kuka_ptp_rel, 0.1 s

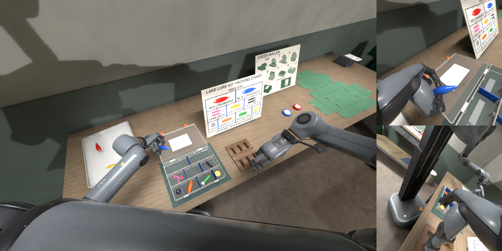R joints 33 84 -66 92 -54 73 59, 377 -300 155, -6 5 -100, -50 86 7, 96, tips 17 -13 122, 29 105 124, 6 107 125, -13 40 66. L joints -19 33 -23 126 20 -56 43, 419 173 97, -7 -41 -91, -99 -7 11, 4, tips 17 -31 107, 25 -57 107, 6 -45 65, -13 -42 58. Torso joints 804. Base. Head 6 54. Camera 123 8 729, 58 6 -81, 10 -99 0

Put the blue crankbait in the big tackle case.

R: PTP_REL {A1 0.01, A2 -0.03, A3 -0.01, A4 -0.06, A5 0.00, A6 0.03, A7 -0.01}
L: PTP_REL {A1 -0.80, A2 -5.01, A3 -2.43, A4 -0.89, A5 -6.29, A6 -0.08, A7 4.17}
L: GRIP(0.4)
